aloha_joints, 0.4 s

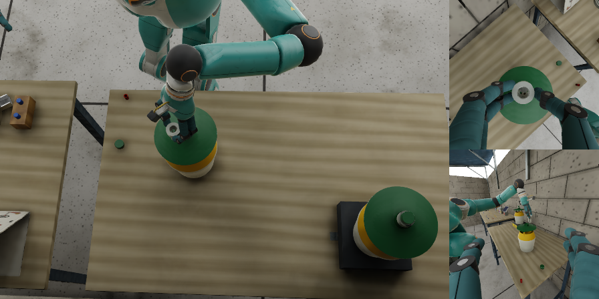R joints 21 51 19 131 122 -62 56, 345 -157 386, 19 98 -7, 98 -19 2, 126, tips 0 -75 146, 12 74 147, -12 74 147. L joints 68 78 -27 109 -90 98 -67, 478 301 307, 28 -12 -95, -39 -92 0, 27, tips 0 22 145, 12 -22 146, -12 -22 146. Torso joints 470. Base. Camera 769 610 1318, -27 -17 -95, -40 91 -4
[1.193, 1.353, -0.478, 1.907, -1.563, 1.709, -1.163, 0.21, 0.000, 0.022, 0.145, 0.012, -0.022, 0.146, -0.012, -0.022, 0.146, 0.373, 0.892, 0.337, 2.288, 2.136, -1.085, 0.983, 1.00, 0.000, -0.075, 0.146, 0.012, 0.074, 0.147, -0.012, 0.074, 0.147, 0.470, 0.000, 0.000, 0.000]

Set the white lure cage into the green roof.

[1.117, 1.436, -0.421, 1.984, -1.502, 1.677, -1.161, 0.10, 0.000, 0.011, 0.141, 0.012, -0.012, 0.143, -0.012, -0.012, 0.144, 0.373, 0.893, 0.337, 2.288, 2.135, -1.085, 0.983, 1.00, 0.000, -0.075, 0.146, 0.012, 0.074, 0.147, -0.012, 0.074, 0.147, 0.470, 0.000, 0.000, 0.000]
